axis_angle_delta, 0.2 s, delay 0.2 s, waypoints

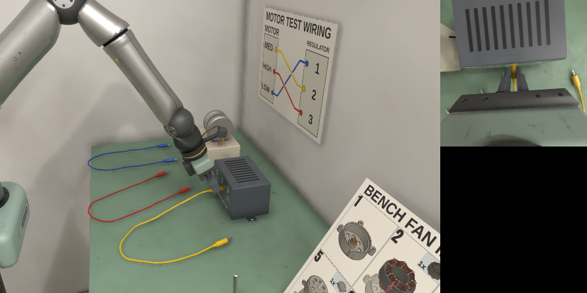R 44 -587 61, 0 -43 -90, -100 0 0, 13. Camera -796 -330 606, 86 -28 -43, -30 -95 2

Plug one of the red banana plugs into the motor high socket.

position: 0.0 0.2 0.0; rotation: 0.97 -0.11 -0.21 0.3; gripper: 3.0
